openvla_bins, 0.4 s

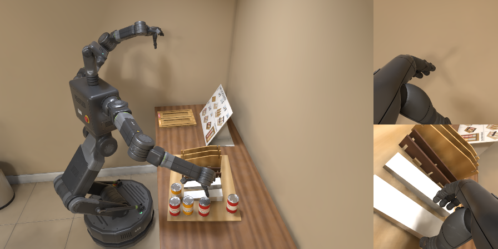R 104 328 1281, 20 81 55, 0 -56 83, 65, tips 15 7 125, 21 87 126, 4 87 125, -12 88 122, -27 86 110. L -188 -566 1689, 18 46 87, -34 86 -38, 96, tips 15 12 123, 21 -106 124, 4 -106 125, -13 -107 122, -28 -104 102. Base. Camera 1843, 1 -83 -56

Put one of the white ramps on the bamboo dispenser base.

128 139 137 128 127 127 174 128 128 128 128 128 128 128 128 128 128 128 128 128 128 128 128 128 128 128 128 128 255 128 128 128 128 128 128 128 128 128 128 128 128 128 128 128 128 128 128
